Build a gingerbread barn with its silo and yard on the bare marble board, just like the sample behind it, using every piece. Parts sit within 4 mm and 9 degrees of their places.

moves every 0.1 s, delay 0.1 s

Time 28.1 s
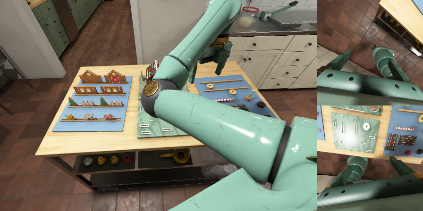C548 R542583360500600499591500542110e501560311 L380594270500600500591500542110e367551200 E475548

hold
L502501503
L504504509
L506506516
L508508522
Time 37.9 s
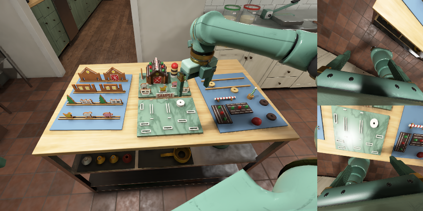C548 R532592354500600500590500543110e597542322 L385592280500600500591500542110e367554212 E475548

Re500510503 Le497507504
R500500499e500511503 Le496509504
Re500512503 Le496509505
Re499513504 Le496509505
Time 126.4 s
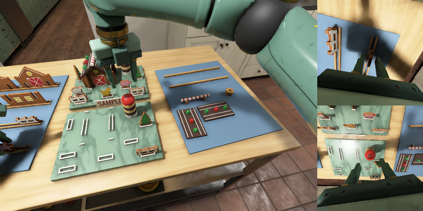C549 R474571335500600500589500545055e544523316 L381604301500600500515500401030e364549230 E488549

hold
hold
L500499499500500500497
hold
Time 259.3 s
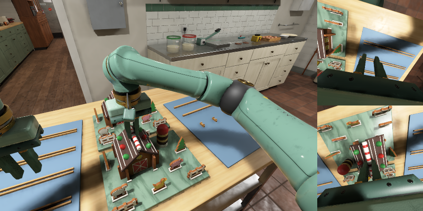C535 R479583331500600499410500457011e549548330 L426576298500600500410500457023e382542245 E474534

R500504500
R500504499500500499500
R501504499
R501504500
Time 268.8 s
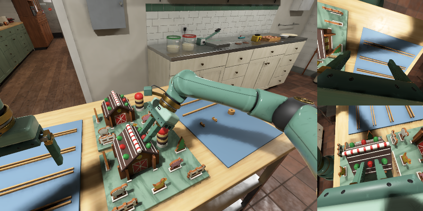C535 R487591336442576471456501590027e585557323 L426576298500600500410500457110e382542245 E474534

hold
R501499499500500500497
hold
R500499500501500500497
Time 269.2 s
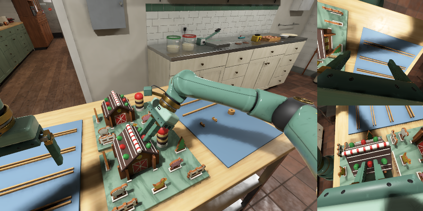C535 R487591336442576471456501590021e585557323 L426576298500600500410500457110e382542245 E474534

R500500500
R500500499500500500497
hold
R500499499500500500497
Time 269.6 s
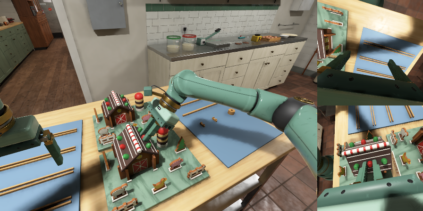C535 R487591336442577472456500590016e585557323 L426576298500600500410500457110e382542245 E474534

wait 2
R501500499
R501500498
hold
R501500497
R501500497
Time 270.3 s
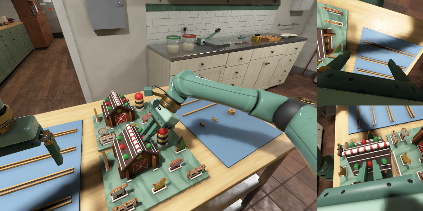C535 R487591336442576472457500590015e585557323 L426576298500600500410500457110e382542245 E474534

R501500497
hold
hold
hold
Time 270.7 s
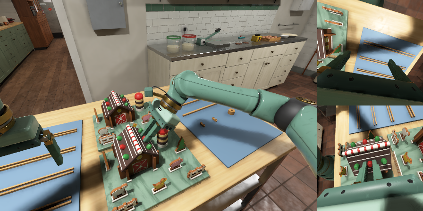C535 R487591335442577472457500590015e586557323 L426576298500600500410500457110e382542245 E474534

hold
R500499500500500500511
hold
hold
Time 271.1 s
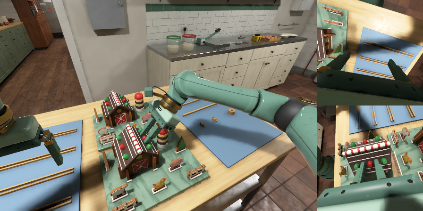C535 R487591335442576472457500590026e586556323 L426576298500600500410500457110e382542245 E474534

R504495501 L503499501499497499500
R509488503 L506500503497492498500
R518480508500500499500 L512501506494484497500
R529474514501500497500e516480495 L518501509491476494460
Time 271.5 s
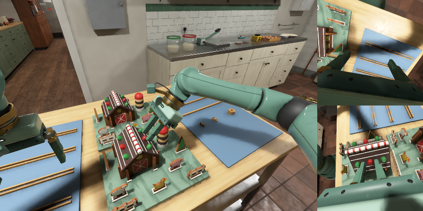C535 R490588336442577472456500590026e587555322 L428576299502600497414500449110e382542246 E474534

R540474519503500494500 L523501512491470491460
R549478522505500490540 L527501515491467489460
R555484526506500487540 L529502517491465488460
R558490528507500485540 L530502519493465486462
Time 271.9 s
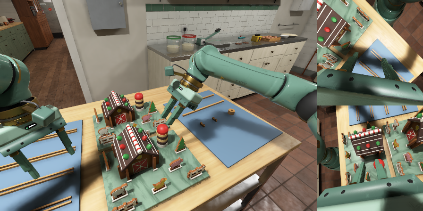C535 R508578345451584477457500590044e594547320 L438576305520597487445500416053e388539253 E474534

R559494528507500484540 L531504520495465485500
R559497527508500483540 L531504521498465485500
R560499528509500482512 L532505522500465484500
R561501528509500481500 L532506523502465484500
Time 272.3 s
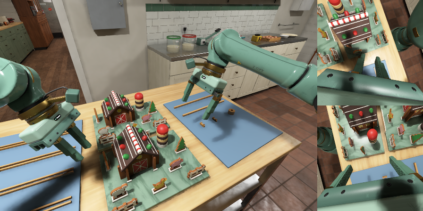C535 R534576357471595487457500590110e600542316 L452578314545589497495500400030e390544255 E474534

R554502525508500483500 L530508523503468485500
R546502521507500485500 L528510521504474487500
R535502516505500488500 L523511516504482491500
R524502511504500491500 L517510510503490496500
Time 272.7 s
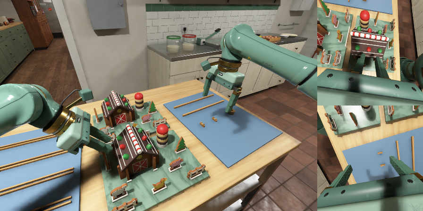C535 R556576367494600497457500590110e603540314 L464583324558579522538499407030e390553254 E474534

R514502507503500495500 L509507505502496498500
L503503501
hold
R500499499
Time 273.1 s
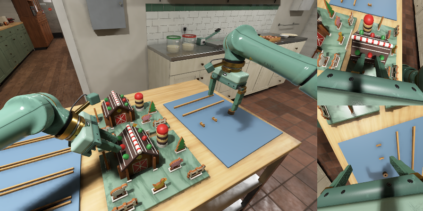C535 R561577370499600500456500590110e603540313 L468585326558577527543500410030e391556255 E474534

L500499500500500500497
L503502501501500500500
L506507503501500499500
L507509503501499499500
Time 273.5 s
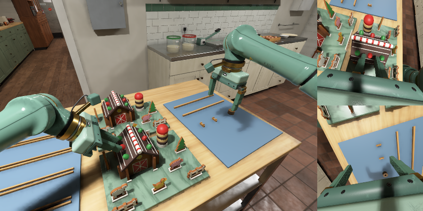C535 R561577370500600500456500590110e603540313 L468586326558576528543500410027e392557255 E474534

L507508503
L505506502
hold
hold
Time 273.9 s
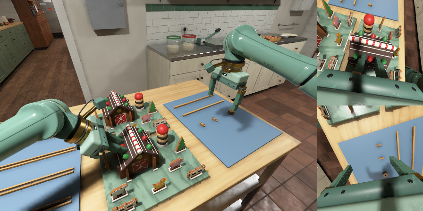C535 R561577370500600500456500590110e603540313 L471590328559576529544500410027e393560256 E474534

L500499499500500500497
hold
L500500499500500500497
hold
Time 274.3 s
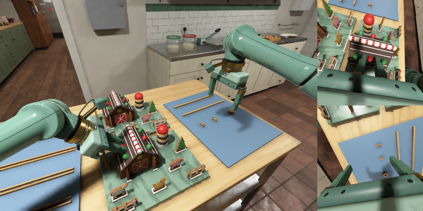C535 R561577370500600500456500590110e603540313 L471590327559576529544500410021e394560256 E474534

L500499500500500500497
L500499500
L500499499500500500497
hold
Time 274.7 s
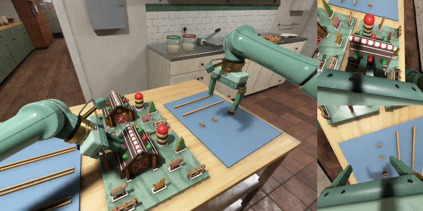C535 R561577370500600500456500590110e603540313 L471590328559576529544500410016e394560256 E474534

L500500499500500500497
hold
hold
L500500500
hold
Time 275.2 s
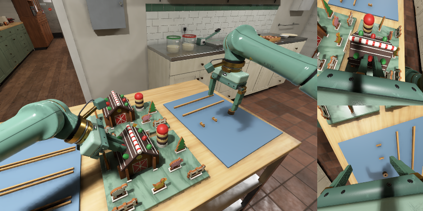C535 R561577370500600500456500590110e603540313 L471590327559576529544500410015e394560256 E474534

L499500501
hold
L499500501
L499500501
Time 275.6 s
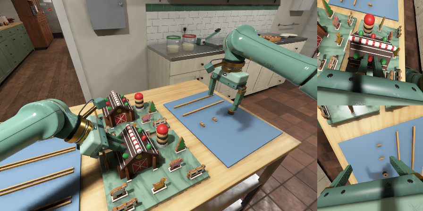C535 R561577370500600500456500590110e603540313 L470590328559576529544500410015e394560256 E474534

hold
L500500501
hold
hold
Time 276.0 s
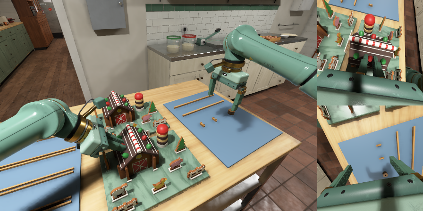C535 R561577370500600500456500590110e603540314 L470590328559576529544500410015e394560256 E474534

hold
hold
hold
hold
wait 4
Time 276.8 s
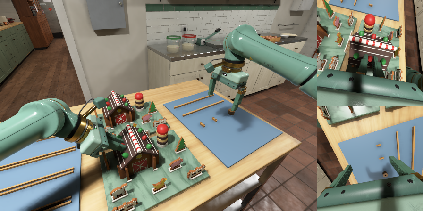C535 R561577370500600500456500590110e603540313 L470590328559576529544500410015e394560256 E474534

hold
hold
hold
hold
hold
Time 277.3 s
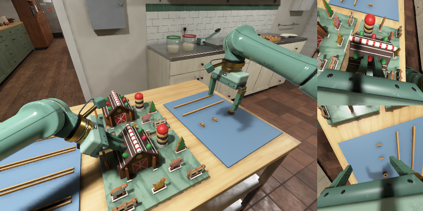C535 R561577370500600500456500590110e603540313 L470590328559576529544500410015e394560256 E474534

hold
hold
hold
hold
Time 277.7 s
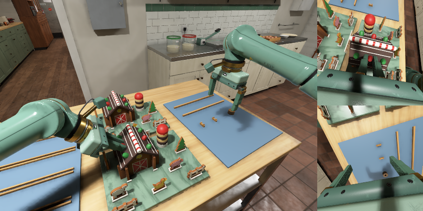C535 R561577370500600500456500590110e603540313 L470590328559576529544500410015e394560256 E474534

hold
hold
hold
hold
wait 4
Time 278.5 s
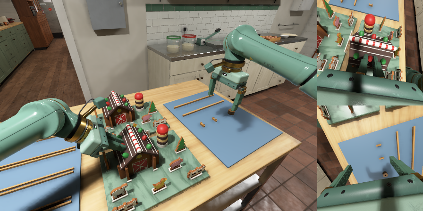C535 R561577370500600500456500590110e603540313 L470590328559576529544500410015e394560256 E474534

hold
hold
hold
hold
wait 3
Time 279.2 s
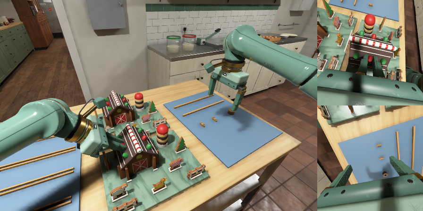C535 R561577370500600500456500590110e603540313 L470590328559576529544500410015e394560256 E474534

hold
hold
hold
hold
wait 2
